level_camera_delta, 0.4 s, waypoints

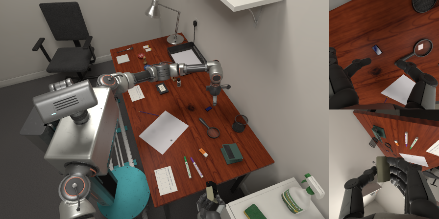R 157 947 235, 28 46 84, -83 56 -2, 25, tips 0 -23 145, 23 15 146, 0 19 145, -23 19 146. L 276 1069 893, 7 100 -3, -10 -2 -100, 56, tips 0 37 134, 23 -102 129, 0 -36 136, -23 -103 129. Base. Camera 1203, -4 79 61, 100 5 0

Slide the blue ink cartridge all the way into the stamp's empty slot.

R500500500500500500485t500529486i500486495m500485495r500485495 L498510510500467503499t500500500i500500501m500500499r500500500 B500500500
